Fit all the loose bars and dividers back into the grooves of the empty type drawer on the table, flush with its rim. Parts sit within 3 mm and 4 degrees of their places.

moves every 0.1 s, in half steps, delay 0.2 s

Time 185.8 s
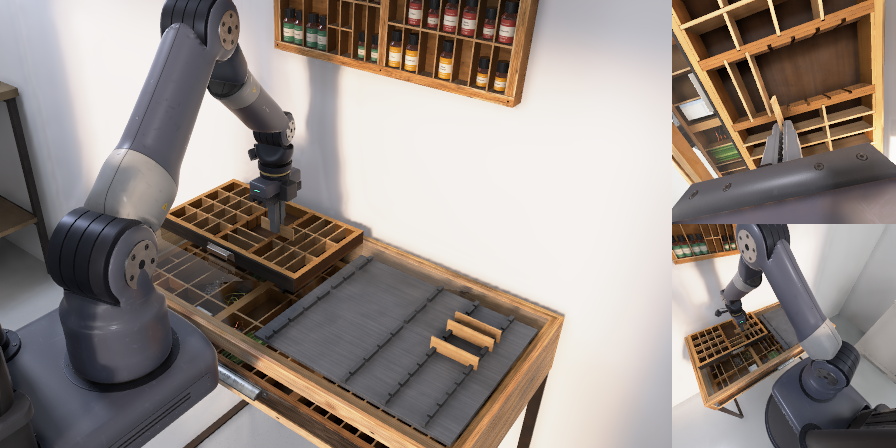C531 R472683549501600500560500580003e452563493

R473506527
R485504517
R491502509
hold
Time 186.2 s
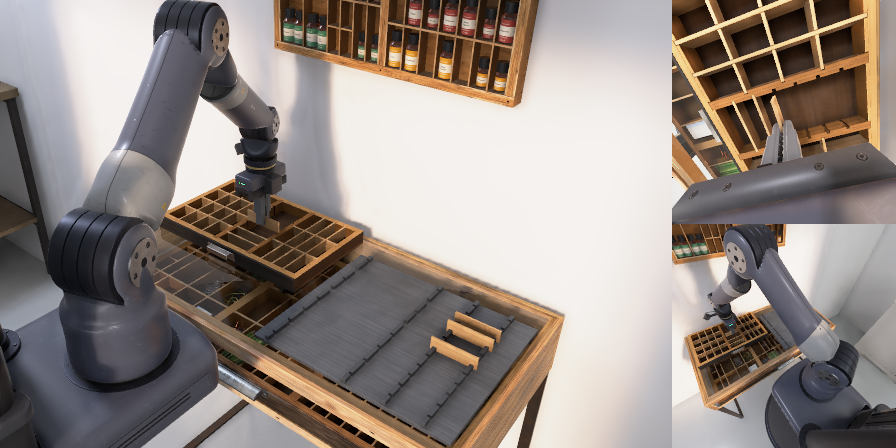C531 R465685557500600500560500580003e447568498

hold
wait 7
R499500497
R498504499
R498510499
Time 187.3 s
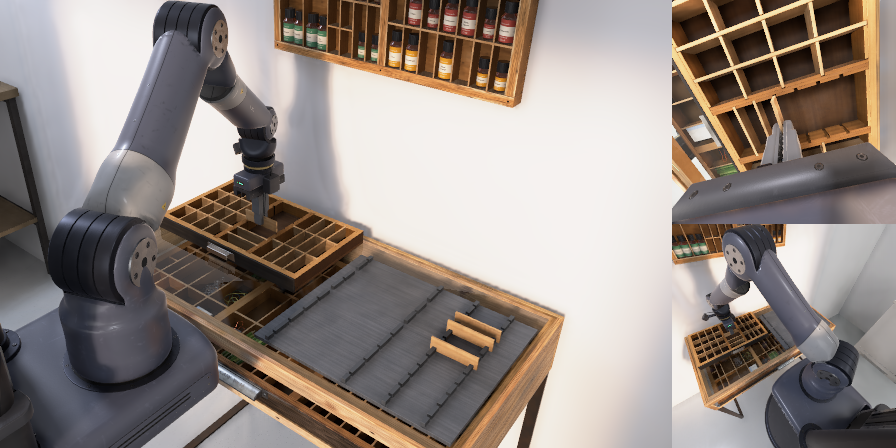C531 R464685558500600500560500580003e447569499

R501514498
hold
hold
hold
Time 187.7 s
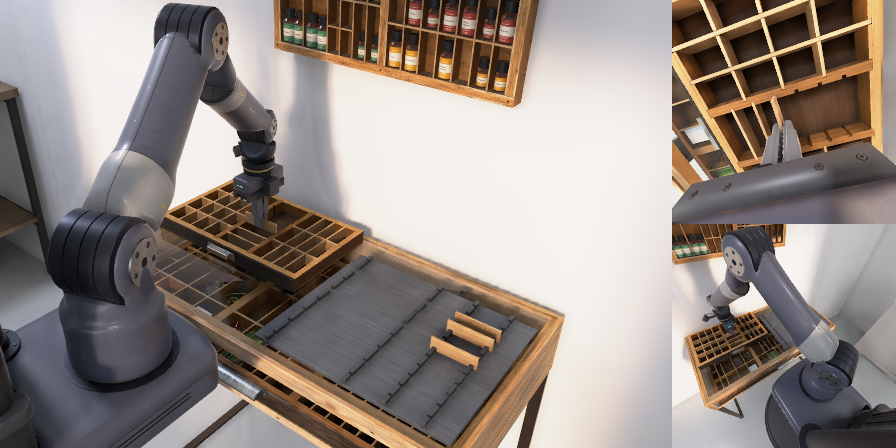C531 R464687558500600500560500580003e447570500

R499506497
R499516497
R499522497502500501500
R499522497
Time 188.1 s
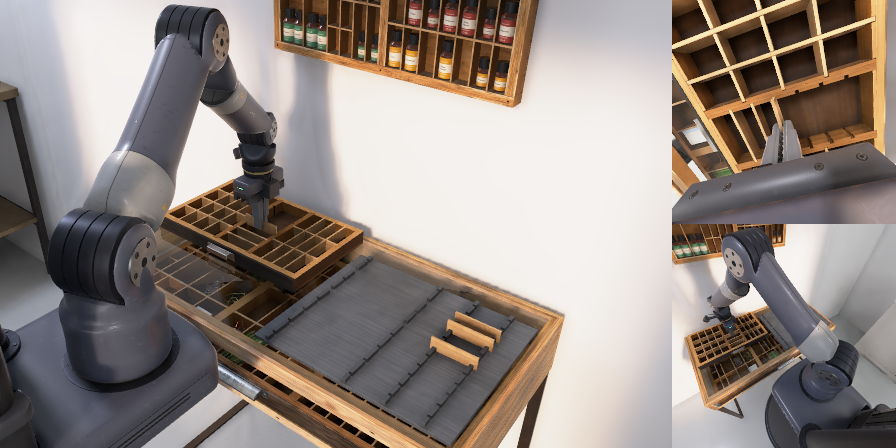C531 R464688558500600500560499580003e447570500

R499522497
R499518497
R501512498
hold
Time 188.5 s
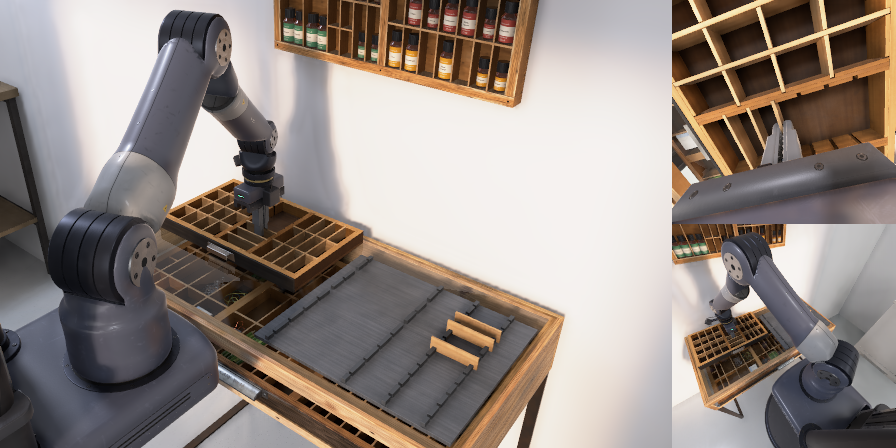C531 R464693558500600501560499580003e448573502

hold
R499506497500500500514
hold
R501504498
R501496498
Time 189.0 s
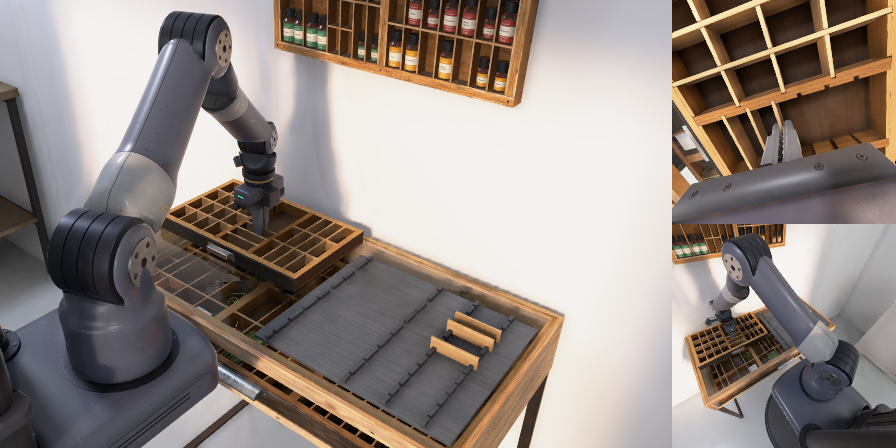C531 R464693558500600501560499580004e448573502

R501494498
hold
R501482498
R499460497
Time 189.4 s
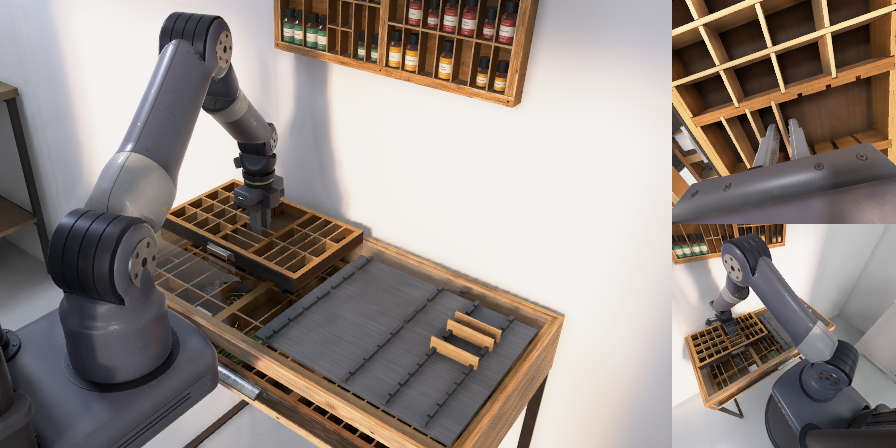C531 R464693558500600501560499580017e448573502

R504452493
R512460486
R525474472
R539488457
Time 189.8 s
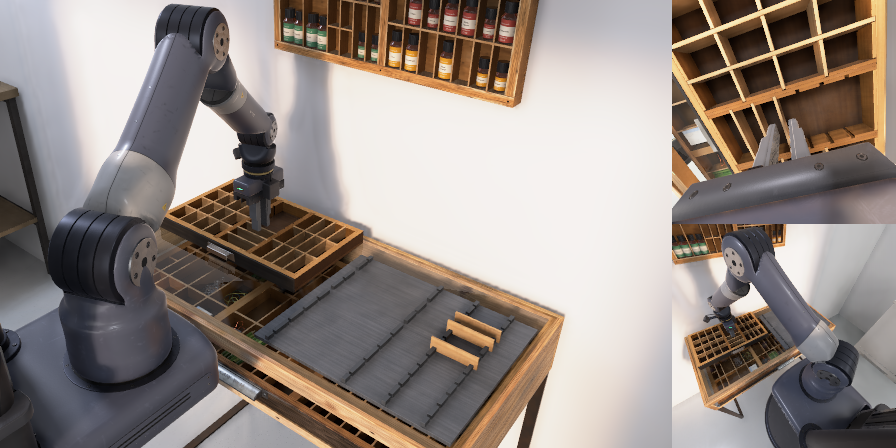C531 R464687558500600501560499580017e447569499

R553496444
R566496430
R573498420
R574498419
